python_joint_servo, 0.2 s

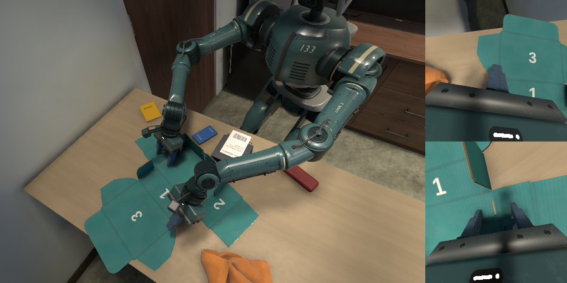R joints 80 17 -86 65 -116 71 49, 642 -89 18, 39 2 -92, 4 -100 0, 62. L joints 83 13 -88 41 -116 49 34, 762 153 60, 65 -3 -76, -5 -100 -1, 0. Torso joints 304. Base. Camera 780 377 734, -37 -46 -81, -77 64 -1
right.servo_j([1.397, 0.303, -1.509, 1.139, -2.021, 1.237, 0.860])
right.gripper.move(0.062)
left.servo_j([1.451, 0.227, -1.540, 0.710, -2.029, 0.862, 0.589])
left.gripper.move(0.000)
torso.move(0.304)
base.move(0.000, 0.000, 0.000)

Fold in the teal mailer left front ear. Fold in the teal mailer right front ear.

right.servo_j([1.361, 0.305, -1.527, 1.138, -2.047, 1.191, 0.875])
left.servo_j([1.464, 0.324, -1.562, 0.914, -2.087, 0.898, 0.720])
torso.move(0.303)
